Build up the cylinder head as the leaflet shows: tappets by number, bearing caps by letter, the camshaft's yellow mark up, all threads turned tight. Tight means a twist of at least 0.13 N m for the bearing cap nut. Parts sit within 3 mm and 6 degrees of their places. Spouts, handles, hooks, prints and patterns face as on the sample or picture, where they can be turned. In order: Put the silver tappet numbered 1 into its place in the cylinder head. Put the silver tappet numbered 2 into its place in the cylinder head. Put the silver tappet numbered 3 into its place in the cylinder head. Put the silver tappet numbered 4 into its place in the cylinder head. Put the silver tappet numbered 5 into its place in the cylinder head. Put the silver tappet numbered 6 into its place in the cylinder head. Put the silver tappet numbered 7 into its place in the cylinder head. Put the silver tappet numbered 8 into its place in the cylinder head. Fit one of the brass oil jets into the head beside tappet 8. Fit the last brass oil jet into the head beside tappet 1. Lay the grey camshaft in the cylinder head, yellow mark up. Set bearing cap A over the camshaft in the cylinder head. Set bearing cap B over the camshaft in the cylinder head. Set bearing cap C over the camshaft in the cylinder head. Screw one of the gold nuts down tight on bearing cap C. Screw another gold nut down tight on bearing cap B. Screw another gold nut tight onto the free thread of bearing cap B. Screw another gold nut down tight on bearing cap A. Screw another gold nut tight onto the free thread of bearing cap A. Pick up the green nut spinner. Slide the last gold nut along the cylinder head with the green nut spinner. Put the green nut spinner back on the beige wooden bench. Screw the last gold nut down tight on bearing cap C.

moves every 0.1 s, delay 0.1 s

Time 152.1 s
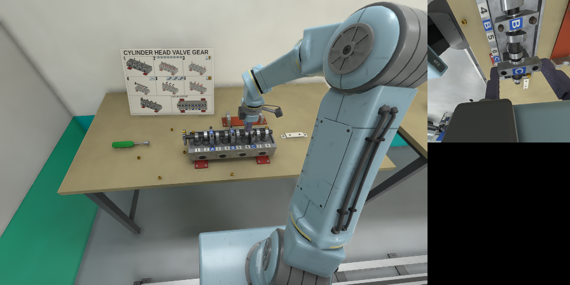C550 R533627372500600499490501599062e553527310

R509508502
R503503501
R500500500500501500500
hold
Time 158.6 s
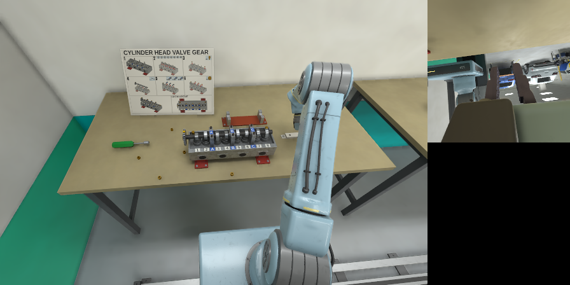C550 R596651375516574435597501525023e565563348

R521512500492516499500
R520512500491516499500
R519511501491516500500
R518511501492515501500
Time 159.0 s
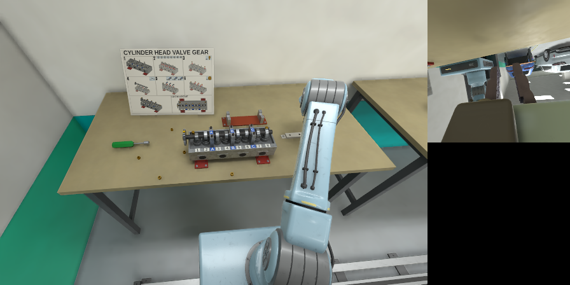C550 R605656375500565424600500500023e574578354

R514511498494512501500
R508509495497508501500
R503505496
R501502498499501500500
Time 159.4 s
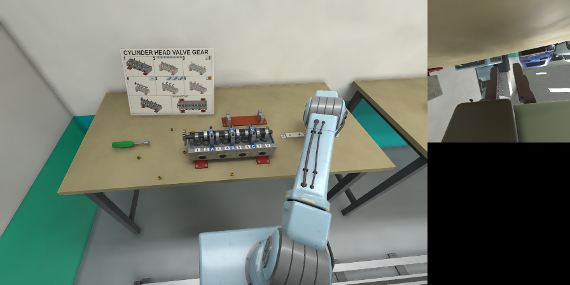C550 R611661374485557420598501482023e581591355

hold
hold
hold
R490496497503499499497
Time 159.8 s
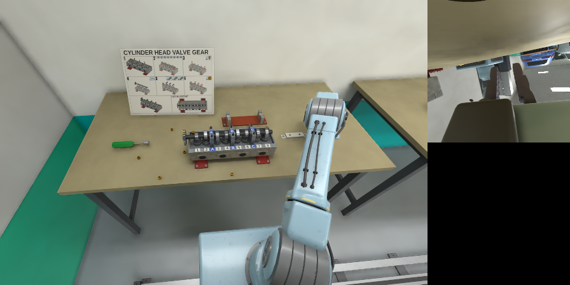C550 R612662374484557419598500481023e582592355

R478493494506498499497
R465489490510497498500
R458489489512496498500
R453486487513495498500
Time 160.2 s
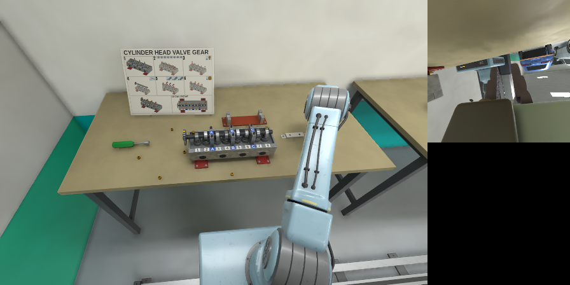C550 R603659371487564424599501483020e576579353

R454487488513495498500
R454486488514496498500
R453486488514496499500
R454486487513495499500
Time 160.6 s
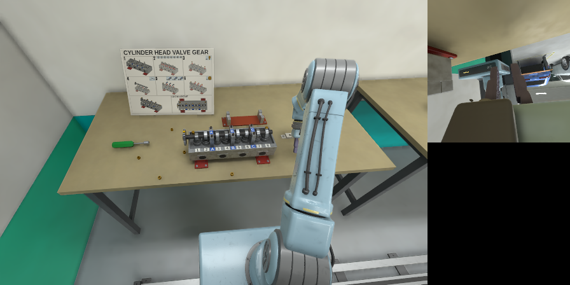C550 R582653365494578438600500490020e563556343

R454486488513495499500
R454486488513496499500
R453486488514496500500
R453486488514495500500
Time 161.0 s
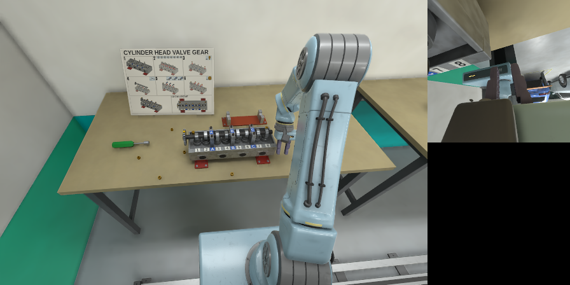C550 R561647360499589455600500497020e551540330

R453485488513495500500
R453485489513496500500
R453486488513496501500
R452487488513495501500
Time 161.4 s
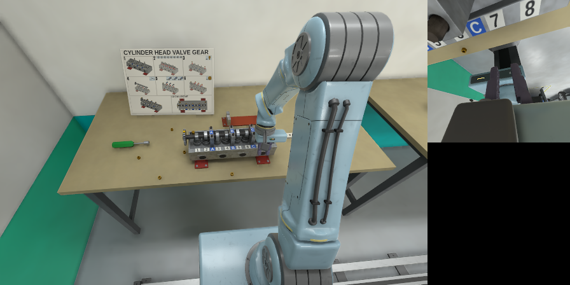C550 R540641354501597475600500504020e541528314

R453491488513496501500
R458507490512496501500
R466525492510497501500
R480541496505498501500
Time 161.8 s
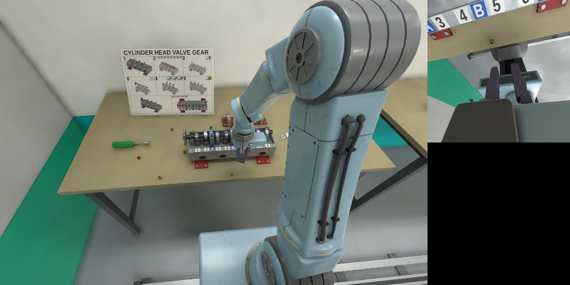C550 R520638349501600494599500511020e534523303

R493546498
R499541500
R500529500
R501515499501500500500
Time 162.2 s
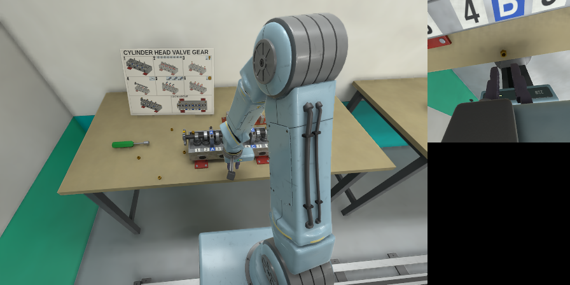C550 R515656347500600499599500513020e527531316

R501505500
hold
hold
hold
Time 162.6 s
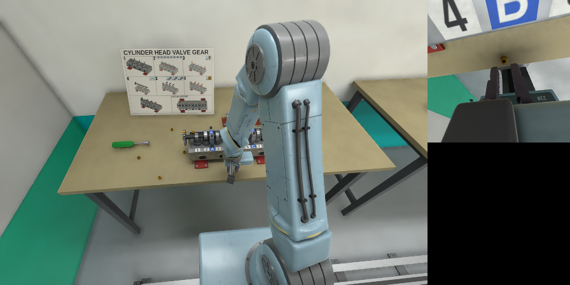C550 R515660347500600500599500513020e526533319

R500507500
R500514500
R500515500
R501513500
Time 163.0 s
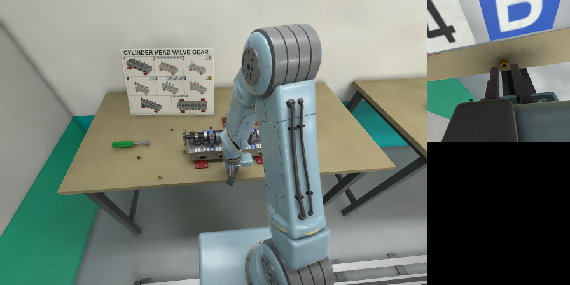C550 R515664347500600499599500513020e525535322

R501508500
R501503500500500500488
R502501500
hold
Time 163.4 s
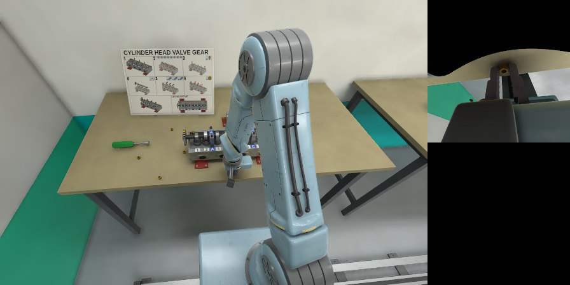C550 R515667347500600499599500513013e524538325

hold
hold
R500488500
R501474500
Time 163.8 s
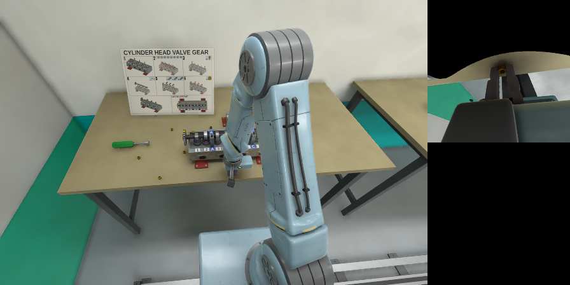C550 R516667347500600499599500513012e524538325

R502460502
R503453507
R508452516
R514457527
